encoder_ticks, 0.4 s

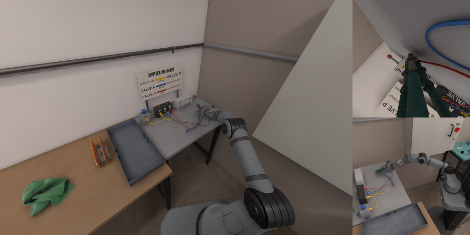R joints 81 -77 67 55 108 2 -20, 834 -201 29, 86 -3 -51, -51 1 -86, 16. Torso joints 671. Head -10 40. Camera 25 154 656, 76 -13 -64, -17 -99 0
2967,1178,2806,2669,3273,2074,1818,16,671,1937,2498

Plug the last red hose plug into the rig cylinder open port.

2832,1306,2677,2808,3110,2202,1752,0,671,1935,2499
